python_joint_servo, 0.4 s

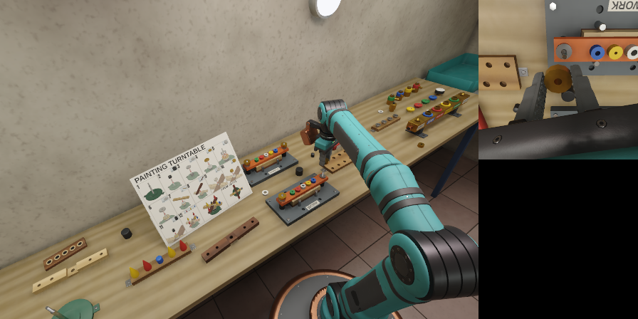R joints -24 -19 112 0 86 -40, 430 167 152, 0 0 -100, -90 43 0, 31. Base. Camera -401 145 840, 69 34 -64, 36 -93 -11
arm.servo_j([-0.424, -0.324, 1.963, 0.000, 1.498, -0.705])
arm.gripper.move(0.031)
base.move(0.000, 0.000, 0.000)

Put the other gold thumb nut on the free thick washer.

arm.servo_j([-0.429, -0.343, 2.025, 0.003, 1.459, -0.706])
arm.gripper.move(0.000)
